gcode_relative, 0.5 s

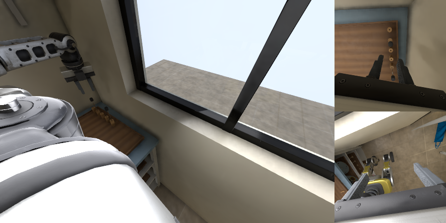R 248 -206 407, 0 0 -100, 0 -100 0, 110. L 198 680 213, 0 11 -99, 99 -15 -2, 34. Base. Head 43 44. Camera 100 56 538, 53 49 -69, 68 -73 0

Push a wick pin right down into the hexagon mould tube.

T2 G91 G1 X-3.7 Y22.9 Z-17.3 A-5.8 B0.0 C0.1 S33.5
